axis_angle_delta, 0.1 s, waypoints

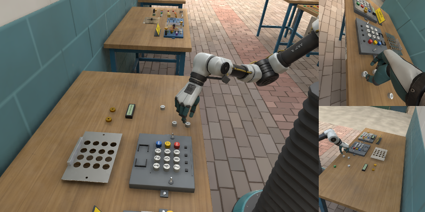R 488 -342 52, 0 0 -100, 91 42 0, 20, tips 15 23 124, 15 71 125, 7 44 74, -10 40 66, -21 39 59. Base. Camera 914 244 608, -37 -73 -58, -90 44 2

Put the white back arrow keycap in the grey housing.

position: -0.7 -0.7 -1.4; rotation: 0.13 0.01 0.99 0.5; gripper: 1.9; thumb: 0.0 0.0 0.0; index: 0.0 0.0 0.0; middle: 0.0 -0.1 0.0; ring: 0.0 0.0 0.0; little: 0.1 0.0 0.1
base: 0.0 0.0 0.0
